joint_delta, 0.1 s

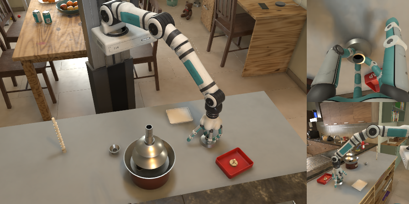R joints -13 75 54 -1 48 15, 742 162 37, 4 0 -100, 100 -2 4, 31, tips 0 -23 146, 97 -31 141, 15 19 147, -14 19 147, -99 -32 140. Torso joints 839. Base. Camera 1384 -542 1096, -64 38 -67, 51 86 0

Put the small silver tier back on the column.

R500482515500503500485t500512494i498500501m493492495r507492496l507502504 B500500500
